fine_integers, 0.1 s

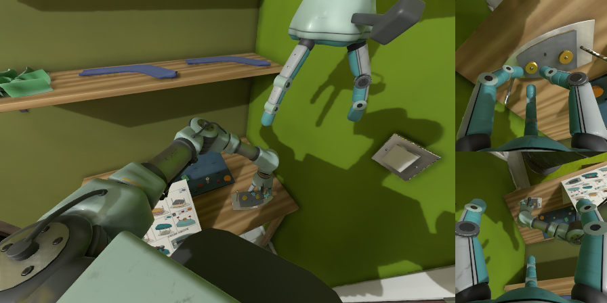R 383 24 619, 0 0 -100, 0 100 0, 142, tips 0 -82 147, 71 41 147, -71 41 147. L 525 61 76, 0 0 -100, -67 74 0, 31, tips 0 24 147, 20 -12 147, -20 -12 147. Base. Camera 101 35 745, 65 30 -70, 42 -91 0
38307,2388,61897,-25,-31400,7,14210,0,-8184,14667,7071,4082,14673,-7071,4080,14674,52492,6096,7606,11243,-29295,19,3080,0,2370,14651,1993,-1180,14663,-2022,-1166,14675,0,0,0

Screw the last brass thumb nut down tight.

38295,2374,61898,-26,-31409,-4,14210,0,-8180,14669,7067,4080,14675,-7068,4078,14675,52531,6096,5354,11258,-29312,32,3094,0,2380,14650,1992,-1201,14654,-2027,-1181,14671,0,-3,-2
